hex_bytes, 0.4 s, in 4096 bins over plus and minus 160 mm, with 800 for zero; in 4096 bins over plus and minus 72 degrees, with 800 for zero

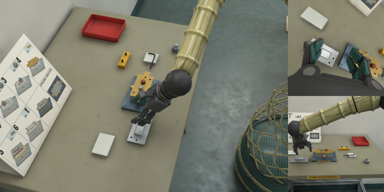R -16 1045 820, -55 82 15, 5 -15 99, 80. Camera 1132, 0 76 65, 100 0 0

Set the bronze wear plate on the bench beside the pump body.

7E7ABA7CB8C56CE4F449C
